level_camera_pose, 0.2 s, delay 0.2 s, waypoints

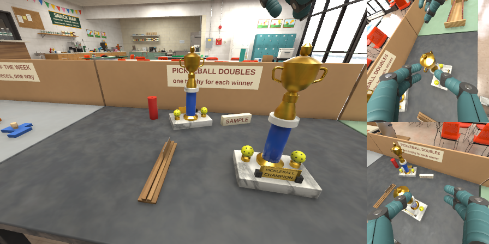R 336 -80 276, -23 65 72, 95 0 30, 65, tips 0 -41 146, 12 40 146, -12 40 147. L 144 -56 250, 67 65 36, 11 39 -91, 25, tips 0 21 145, 12 -21 147, -12 -21 147. Base. Head 9 26. Camera 1049, 0 44 90, 100 0 0
R584480319477565572595500530065t500500500i500500500m500500500 L536486313567565536511539409025t500500500i500500500m500500500 B500500500 E500500

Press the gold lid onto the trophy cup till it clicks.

Ri500501500m500501500 L529484309567565536510539409026 B500499500 E500499
